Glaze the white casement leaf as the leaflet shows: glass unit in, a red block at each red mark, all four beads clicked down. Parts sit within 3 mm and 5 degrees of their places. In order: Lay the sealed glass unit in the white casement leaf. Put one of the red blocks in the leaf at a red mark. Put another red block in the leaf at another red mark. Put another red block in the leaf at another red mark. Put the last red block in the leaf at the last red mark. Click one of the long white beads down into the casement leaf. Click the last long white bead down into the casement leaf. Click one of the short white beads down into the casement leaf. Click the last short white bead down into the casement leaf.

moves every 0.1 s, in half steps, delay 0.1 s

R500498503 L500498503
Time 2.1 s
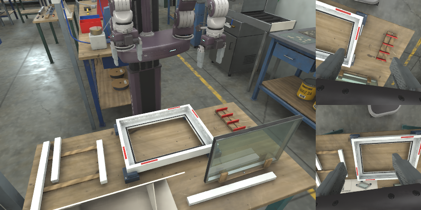C538 R468587443501600500591499542094e454491498 L557597454500600501590500543094e545501510

R500492503 L500492503
R500480503e500482500 L500480503e500482500
R499466504e501464499 L500466503e500464500
R500462503e500458497 L500462503e500460497
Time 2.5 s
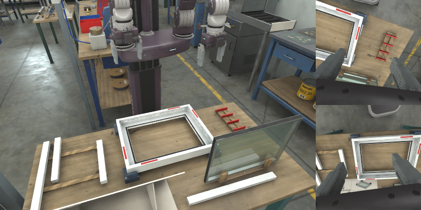C538 R469584443501600500591499542094e454490499 L557594454500600501590499543094e545500510

R500472503e500470497 L500472503e500470497
R499486501 L499486501
hold
hold
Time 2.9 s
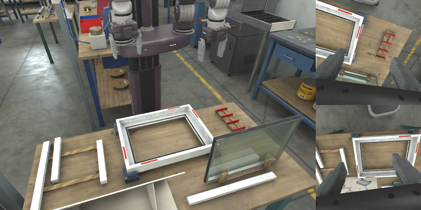C538 R468580443501600500591499542094e454484498 L557589454500600501590499543094e545493510

hold
hold
B500500499
B502501494
B504504484
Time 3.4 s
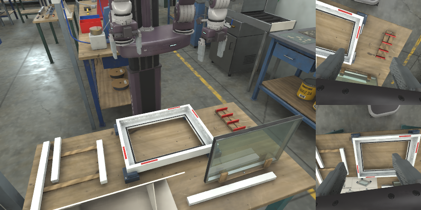C538 R468579443501600500591499542094e454484499 L557589454500600501590500543094e545493510

B507506473
B510508462
B513510453
L501500501 B515512444
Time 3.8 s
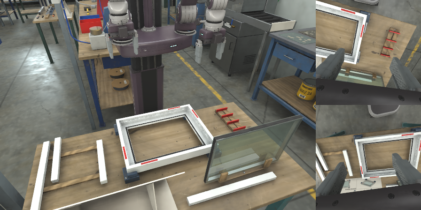C538 R464579443501600500594499535094e454484499 L553589447500600501593499536094e546493504

B517513436
B519514430
B521515425
B522516422
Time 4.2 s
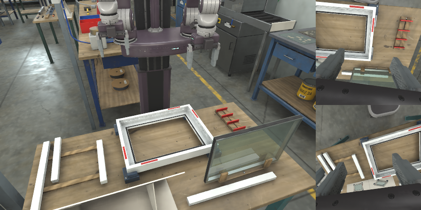C538 R454579445501600500598499517094e454484502 L542589433500600501598499518094e545493489

B522517420
B522517420
B522516421
B521515423
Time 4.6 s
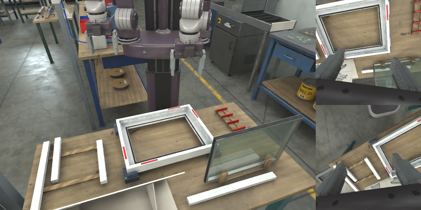C538 R442579449501600500600499494094e455484505 L525589416501600501600499494094e541493471

B519514427
B518514433
B516513441
R503498503 B514511449
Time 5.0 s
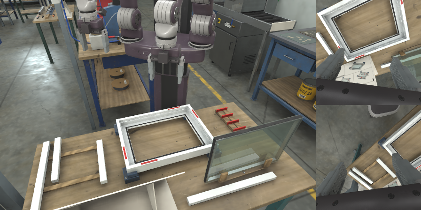C538 R431580456501600500596499472094e457484508 L505589406501600501596499473094e533493456

B511508458
B509507468
B506505479
B503502489
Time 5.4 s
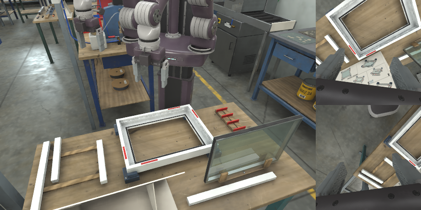C538 R426579461501600500592499460094e458484509 L493589402501600501592499460094e527493448

hold
hold
hold
hold
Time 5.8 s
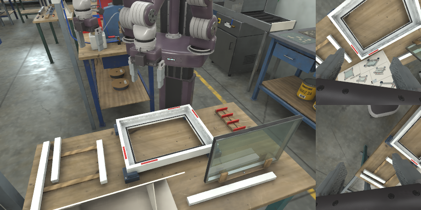C538 R425579462501600500591499458094e458484509 L491589402501600501591499459094e526493447

hold
L536502492500510500460
L573504485500520500460
L605506479500526500471
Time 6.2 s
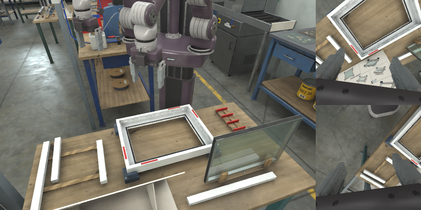C538 R425580462501600500591499458094e458484509 L493590401501600501590499456079e527493447

L623506474499528499500
L630506472499530499500
L632506474499532499500
L630506472499532499500
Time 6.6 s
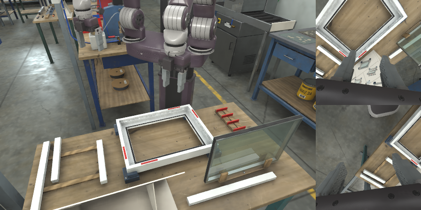C538 R425579462501600500591499458094e458484509 L517591395500600501579500439050e538491446

L630506472499532499500
L632506474499532499500
L632508474500532497500
L630510472498532496500
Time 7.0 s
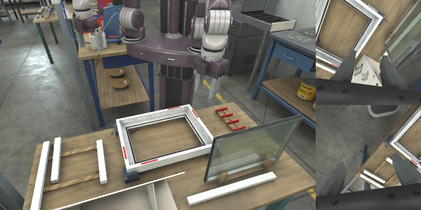C538 R425579462501600500591499458094e458484509 L544593389499600501562501422050e549491443

L629514471498532496500
L623518468498534496500
L613524467499532499500
L581526470499526499500
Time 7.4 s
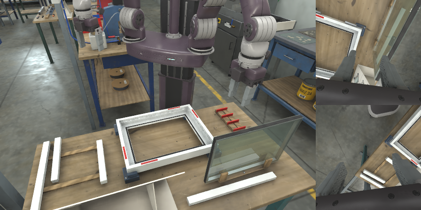C538 R425579462501600500591499458094e458484509 L571596383499600501542501409050e560496436

L546524479498516496500
L518512489498508496500
hold
hold
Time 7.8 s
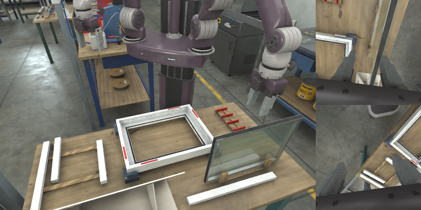C538 R426579462501600500591499458094e458484509 L583601378500600501529501404050e567501430

L499498504
hold
hold
hold
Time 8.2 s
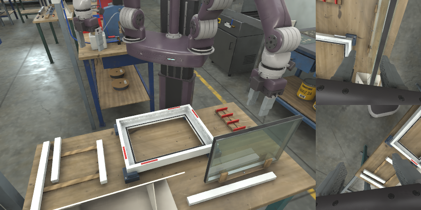C538 R425579462501600500591499458094e458484509 L583601378500600500529500404050e566501430

L500496503
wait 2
L499498504
hold
L505512494
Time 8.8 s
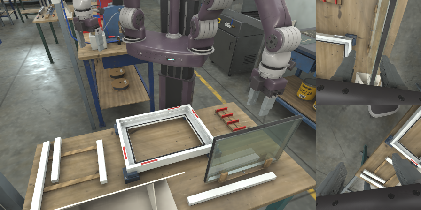C538 R425579462501600500591499458094e458484509 L583601378500600500529500404050e566501430

L516538477500498500500
L522560466
L521572471
L515568481
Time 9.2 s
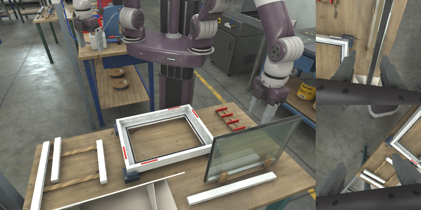C538 R425579462501600500591499458094e458484509 L585608374500600501530501405050e569507425

L507552493497498500500
L501530501
hold
hold
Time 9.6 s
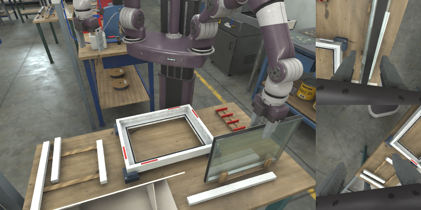C538 R426579462501600500591499458094e458484509 L588620371500600500531500405050e572515419

hold
L499498501500500500460
L499498501500500500460
L499498501500500500460
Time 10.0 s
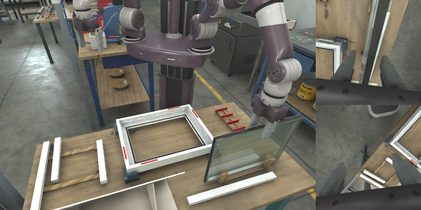C538 R425579462501600500591499458094e458484509 L587620371500600500531500405042e572515419

L499498504500500500480
hold
hold
hold
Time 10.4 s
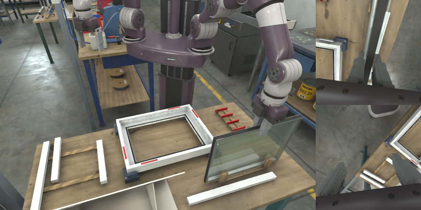C538 R425579462501600500591499458094e458484509 L587620371500600500531500405020e572515419

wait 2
L500476503
L500452503
L499422501
L496410504
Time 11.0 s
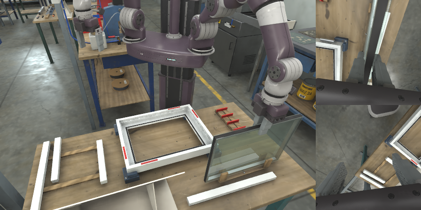C538 R426579461501600500591499458094e458484509 L588618371499600501531501405020e571514420

L482408508
L467426510
L438444514
L413460519
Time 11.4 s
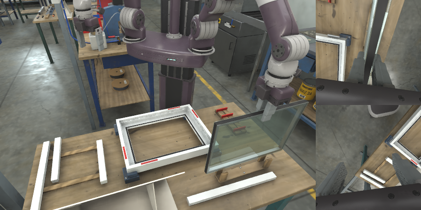C538 R426579462501600500591499458094e458484509 L584603372501600501531501405020e567505426

L394464522
L387468527
L385472528
L388474528
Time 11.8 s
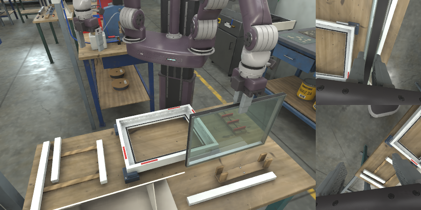C538 R425579462501600500591499458094e458484509 L564598375501600500532500405020e557499431

L389480527
L391486525
L389494527
L388500528
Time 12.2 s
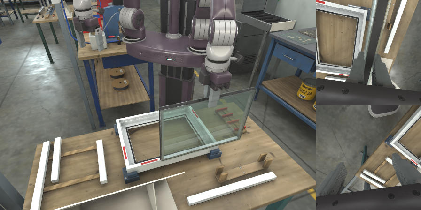C538 R426579462501600500591499458094e458484509 L541597380501600500532500405020e546496435

L397502528
L411498524
L436494517
L458490513
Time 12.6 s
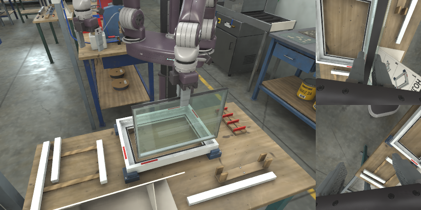C538 R425580462501600500591499458094e458484509 L519600386501600500532500405020e536497436

L481488507
L494486503
hold
L500486503499500501500
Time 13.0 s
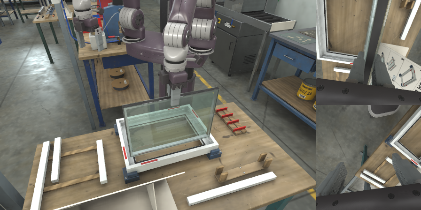C538 R425579462501600500591499458094e458484509 L514600387501600501531500405020e534498437

hold
hold
hold
hold
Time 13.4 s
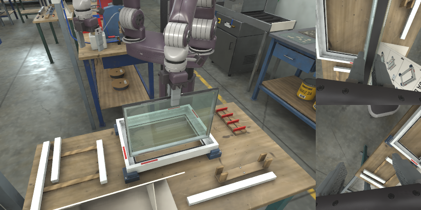C538 R425579462501600500591499458094e458484509 L514600387500600500531500405020e534498437

L504496504
L510508504
L510522504
L503526503
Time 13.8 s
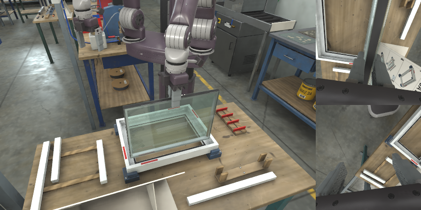C538 R425579462501600500591499458094e458484509 L515602387500600499531499405020e534498436

L500524500
L501516501
L502504504496500496500
L498498509489502501500
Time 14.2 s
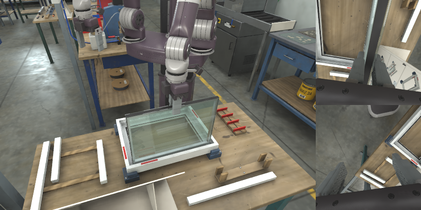C538 R425580462501600500591499458094e458484509 L515610386501600500531499405020e532502432

L494496524483500495500
L488498540480500493500
L484498550474500490500e477478544
L481506553474500490540e471486541
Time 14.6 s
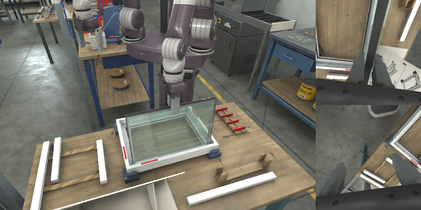C538 R425579462501600500591499458094e458484509 L514613390503599489531489406020e530501436

L483506549475500491540
L488510546480500493540
L490506534483500495534
L494508530484500497500
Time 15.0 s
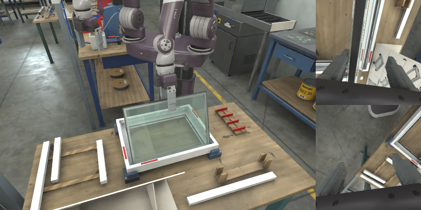C538 R425580463501600500591499458094e458483509 L510615401509595472529470409082e525499445

L496508526486500495500
L497512527488498495500
L493524532499498499500
L492538536507500501500
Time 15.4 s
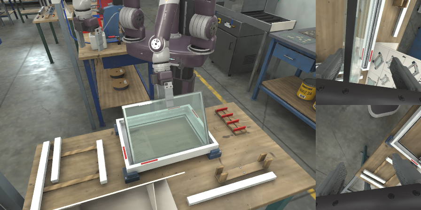C538 R425580462501600500591499458094e458484509 L508617407512591461528459413094e523503452

L491550543511500502500
L490558547511498502500
L490564544509498502500
L489566542509500502500
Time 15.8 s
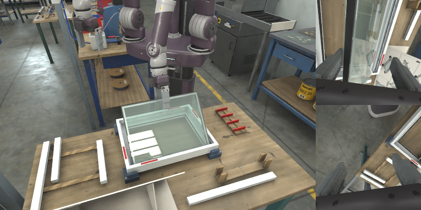C538 R425580463501600499591499458094e458484509 L505627416511594467529465411094e519509452

L493568537509500502500
L495570533
L496568526504500501500
L498564520
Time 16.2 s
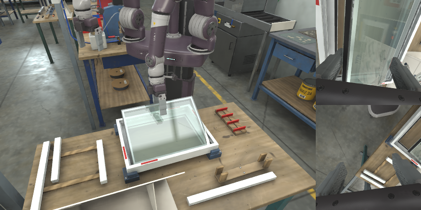C538 R425579463501600499591499458094e458484509 L502642425509595471529469409094e513521453

L499556513
L502546507
L503532503
L503520500
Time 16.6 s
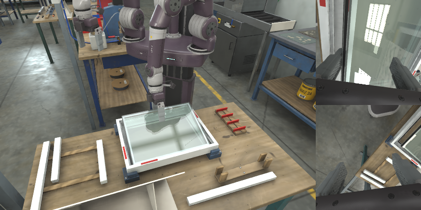C538 R425579463501600499591499458094e458484509 L501655429509596472529470409094e510533454

L504508498
hold
hold
L506504497
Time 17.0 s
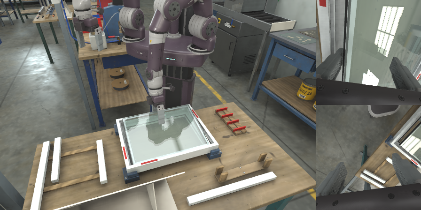C538 R425579462501600500591499458094e458484509 L501658430509596472529471409094e510536455

L504512498503500500500
L503518500
L503516500503500500500
L504512498504500501500
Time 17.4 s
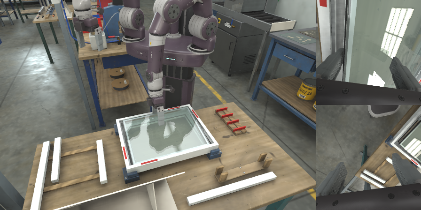C538 R425579463501600499591499458094e458484509 L500661430509596473529472409094e509539454

L504508498504500501500
L504504498504500501500
L504500498504500501500
L506500497504500501500
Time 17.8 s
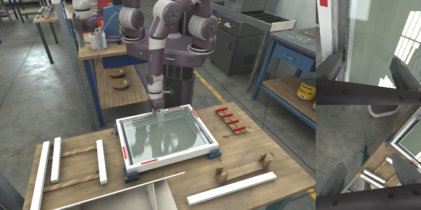C538 R425580462501600500591499458094e458484509 L500664431507597476530475408094e509541453

L506500500504500501500
L506502503506500500500
hold
L501502501504500501500
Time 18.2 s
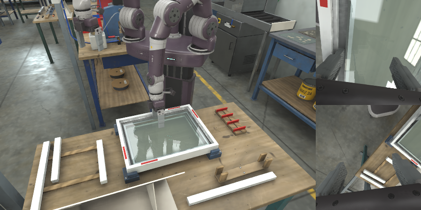C538 R425579462501600500591499458094e458484509 L500665431506598479530478407094e509541452

L503500503506500503500
L503498503506500503500
L501496501504500501500
L502486504
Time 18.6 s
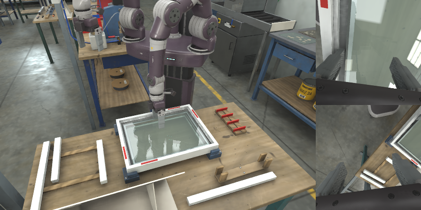C538 R425580462501600500591499458094e458484509 L500665431505598483530482406094e509540450

L499474507
L499466510497500497500
L498464514496500499500
L496472526496500499500
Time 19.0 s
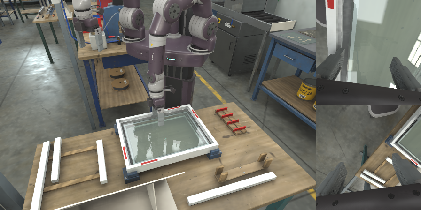C538 R425580462501600500591499458094e458484509 L500660432505598483530482406094e509535451

L493484537496500499500
L494500540
L492514536
L497536521503500497500
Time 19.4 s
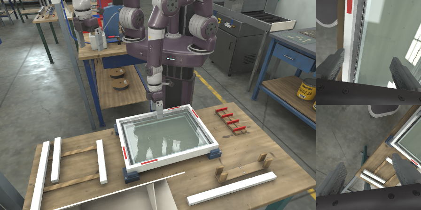C538 R425579462501600500591499458094e458484509 L498657439506598480530479407094e508533457

L500550508503500494500
L501544501e477542490
L500530500501500499500
L501518501
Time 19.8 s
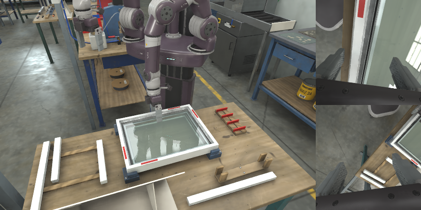C538 R425580462501600500591499458094e458484509 L498666442509598481529479407094e503541458

L501510501
L501508501
hold
hold
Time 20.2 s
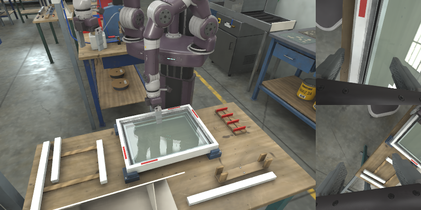C538 R425579463501600499591499458094e458484509 L498668441510597480530478407094e502543458

hold
L502510504
L500512506
L499512510
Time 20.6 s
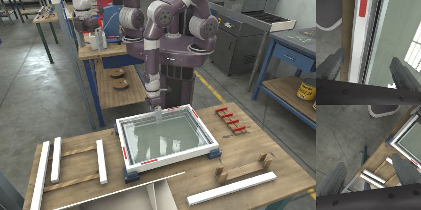C538 R425579463501600499591499458094e458484509 L498668441510597479530477407094e503543458

L499512513
L498512514
L498512514
hold
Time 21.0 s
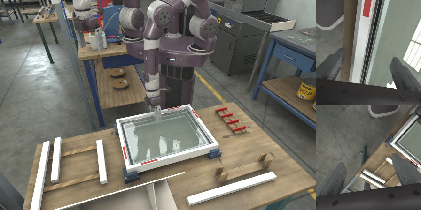C538 R425579462501600500591499458094e458484509 L497668443510597478530476408094e502543460

hold
hold
L504514504
L506516503
L506516500
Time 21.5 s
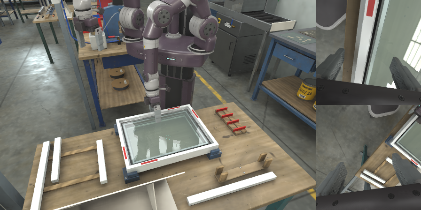C538 R425579463501600499591499458094e458484509 L497668443510597477530476408094e502544460

L507516498
hold
hold
L506510500
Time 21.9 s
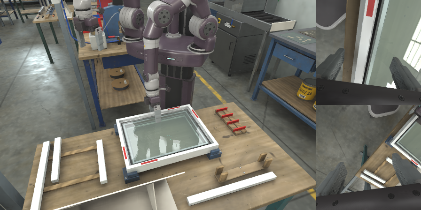C538 R425579463501600499591499458094e458484509 L497668443509597477530475408094e502544460

L501498501
L501468501
L503436500
L514424494504498498500
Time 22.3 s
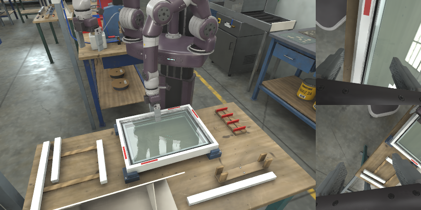C538 R425580462501600500591499458094e458484509 L496663443509598480530478407094e502541459

L530428479506494497488
L554440449507486495500
L577454424508480494500
L589466411510478492500
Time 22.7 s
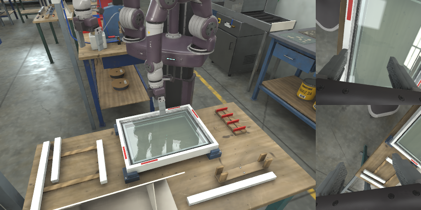C538 R425579463501600499591499458094e458484509 L504649436512598485535482408082e506526453

L593470409511478494500
L592474410511476497500
L589476413513476498500
L584480422515478498500
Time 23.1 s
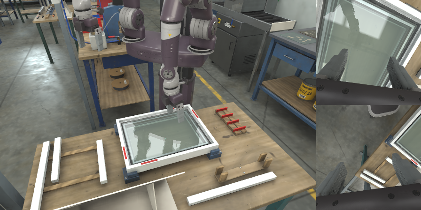C538 R425579462501600499591499458094e458484509 L522644417516599497550489414082e517519431

L577482430518480500500
L571482430519478506500
L575480423513476512500
L581480414506476514500
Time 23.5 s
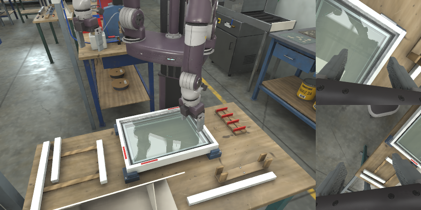C538 R425579462501600500591499458094e458484509 L538640401512598513563502423082e534517416

L586480408498476511500
L586480405490476508500
L586480402485476505500
L587480404482476502500
